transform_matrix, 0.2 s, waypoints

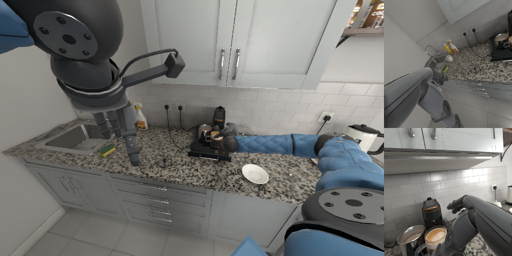R 529 -566 1162, 80 -19 -58, 2 -94 34, 96, tips 17 -12 122, 29 105 124, 6 105 125, -18 106 121. L 360 -66 1386, 0 0 -100, -100 0 0, 96, tips 17 13 122, 29 -106 124, 6 -107 125, -18 -107 121. Camera 98 -54 1551, 72 -49 -50, -56 -83 0
right matrix: 0.605 0.025 0.796 0.529 0.286 -0.939 -0.189 -0.566 0.743 0.342 -0.576 1.162; gripper: 0.096; thumb: 0.017 -0.012 0.122; index: 0.029 0.105 0.124; middle: 0.006 0.105 0.125; ring: -0.018 0.106 0.121
left matrix: 0.001 -1.000 -0.002 0.360 -1.000 -0.001 0.002 -0.066 -0.002 0.002 -1.000 1.386; gripper: 0.096; thumb: 0.017 0.013 0.122; index: 0.029 -0.106 0.124; middle: 0.006 -0.107 0.125; ring: -0.018 -0.107 0.121

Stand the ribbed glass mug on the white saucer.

right matrix: 0.495 -0.137 0.858 0.535 0.182 -0.949 -0.256 -0.575 0.850 0.283 -0.445 1.133
left matrix: 0.000 -1.000 -0.001 0.360 -1.000 0.000 0.001 -0.066 -0.001 0.001 -1.000 1.386
